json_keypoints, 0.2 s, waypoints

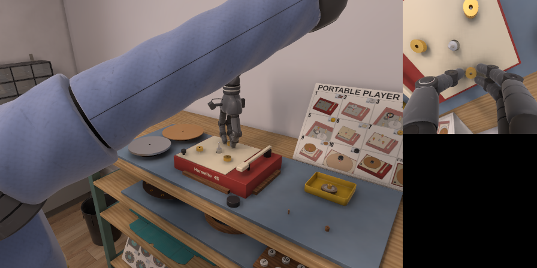R 801 -125 89, -1 0 -100, 57 82 0, 23, tips 0 -24 176, 15 23 178, -15 21 178. Base. Camera 29 -657 506, 69 61 -39, 65 -76 -3
{"arm": {"points": [802.0, -125.6, 208.7, 789.1, -143.0, 88.7, 813.6, -107.2, 88.7], "thumb": [0.0, -23.6, 176.2], "index": [15.2, 23.0, 177.9], "middle": [-15.2, 21.4, 177.7]}, "base": [0.0, 0.0, 0.000]}

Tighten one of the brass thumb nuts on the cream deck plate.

{"arm": {"points": [802.6, -125.1, 209.3, 797.8, -146.8, 89.3, 805.4, -102.9, 89.3], "thumb": [0.0, -23.9, 176.1], "index": [15.2, 23.7, 177.9], "middle": [-15.2, 22.8, 177.6]}}
